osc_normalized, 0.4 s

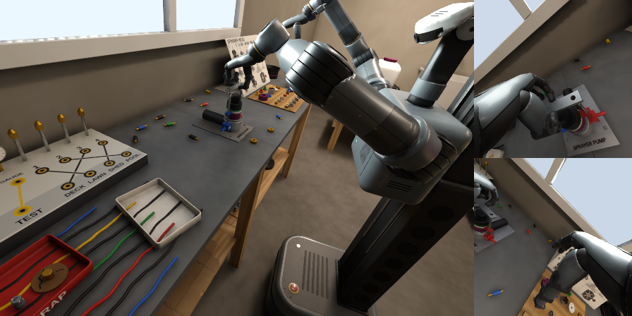R 479 -355 295, 0 0 -100, 100 0 0, 96, tips 17 -13 122, 29 106 123, 6 107 125, -18 107 121. L 593 -69 170, 0 -1 -100, -100 -1 0, 8, tips 17 -28 107, 25 -62 109, 6 -45 63, -14 -43 56. Base. Camera 365 735 442, 18 -80 -57, -94 -30 13

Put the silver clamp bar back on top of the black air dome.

[0.000, 0.000, 0.000, 0.000, 0.000, 0.000, -1.00, 0.000, 0.000, 0.000, 0.000, 0.000, 0.000, 0.000, 0.000, 0.000, 0.000, 0.000, 0.000, -0.013, 0.001, -0.029, 0.000, 0.000, 0.041, 1.00, 0.000, 0.000, 0.000, 0.000, 0.000, 0.000, 0.000, 0.000, 0.000, 0.000, 0.000, 0.000, 0.000, 0.000, 0.000]
